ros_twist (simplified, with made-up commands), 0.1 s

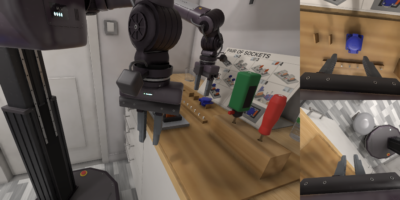R 467 -223 117, 1 0 -100, -100 5 -1, 19. L 621 202 91, -1 0 -100, 50 -87 0, 66. Base. Camera 512 -476 317, -17 90 -41, 98 21 5

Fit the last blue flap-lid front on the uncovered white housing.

right_twist: {linear: {x: 0.002, y: -0.005, z: -0.002}, angular: {x: 0.00, y: 0.00, z: 0.00}}
right_gripper: {position: 0.019}
left_twist: {linear: {x: 0.107, y: 0.023, z: -0.027}, angular: {x: 0.01, y: -0.06, z: -0.08}}
left_gripper: {position: 0.066}
cmd_vel: {linear: {x: 0.000, y: 0.000}, angular: {z: 0.00}}
